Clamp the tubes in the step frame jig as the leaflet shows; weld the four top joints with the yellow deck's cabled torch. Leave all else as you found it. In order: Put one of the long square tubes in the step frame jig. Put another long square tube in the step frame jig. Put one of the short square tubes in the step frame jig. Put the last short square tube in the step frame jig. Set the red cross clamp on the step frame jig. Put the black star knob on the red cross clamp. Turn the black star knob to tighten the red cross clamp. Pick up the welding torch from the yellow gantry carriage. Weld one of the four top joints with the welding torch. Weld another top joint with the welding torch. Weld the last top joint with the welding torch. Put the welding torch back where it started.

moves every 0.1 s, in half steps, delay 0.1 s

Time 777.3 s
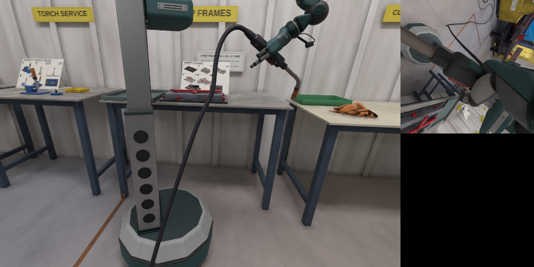C521 R562496463455548575431536437020t515531622i526599627m505533590e546391459

hold
hold
hold
hold
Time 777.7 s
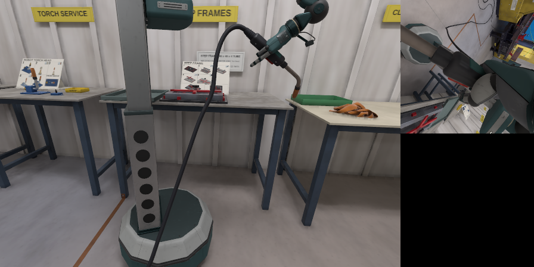C521 R562495463456548575431536437020t515531622i526599627m505533591e546390459

hold
hold
hold
hold
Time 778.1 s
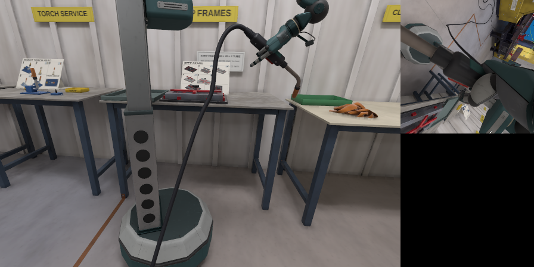C521 R562495463456548575431536437020t515531622i526599627m505533591e546390459

hold
hold
hold
hold
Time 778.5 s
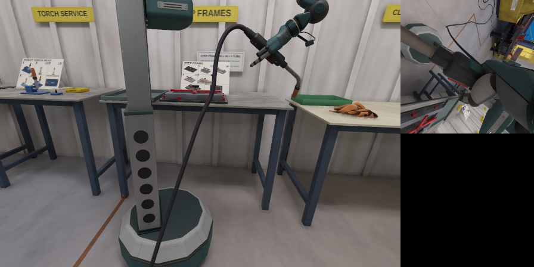C521 R562495463456548575432536437020t515531622i526599627m505533591e546389459

hold
R504494511
hold
hold
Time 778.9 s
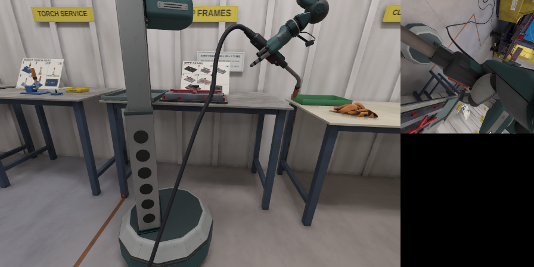C521 R562495463455548576431536437020t515531622i526599627m505533591e546390459

hold
R503492513
hold
hold
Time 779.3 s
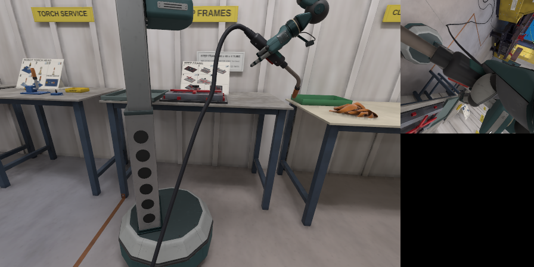C521 R562495463455548576431536437020t515531622i526599627m505533591e546390459

hold
hold
hold
hold
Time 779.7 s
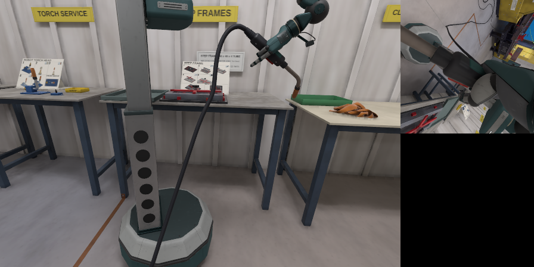C521 R562495463455548576431536437020t515531622i526599627m505533591e546390459

hold
hold
hold
R503488513
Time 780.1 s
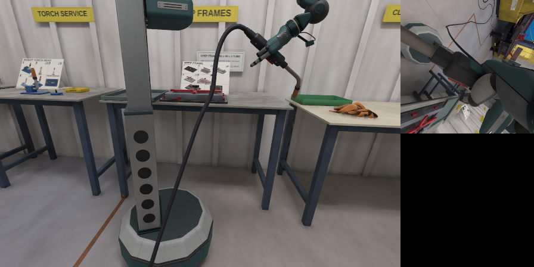C521 R562495463455548576431536437020t515531622i526599627m505533591e546390459

R503480513e501490511
R503472513e502486510
R503476513e504490511
R503486513
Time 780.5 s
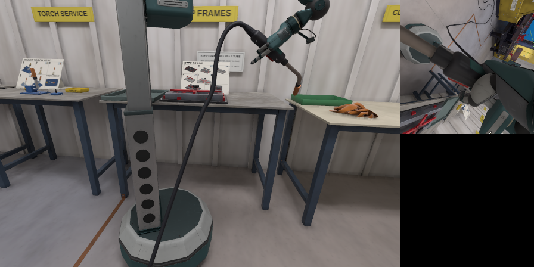C521 R562492463456548575432536437020t515531622i526599627m505533591e546386459

hold
hold
hold
hold
